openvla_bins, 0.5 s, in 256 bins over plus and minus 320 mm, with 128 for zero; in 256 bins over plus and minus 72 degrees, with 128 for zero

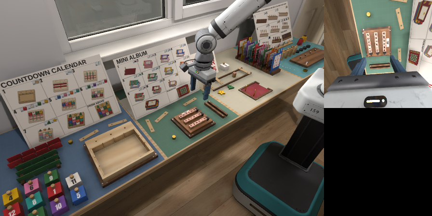R 158 -67 851, 2 76 65, -55 -53 64, 70. Base. Camera 1416, -3 -76 -65

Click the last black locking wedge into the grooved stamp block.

done
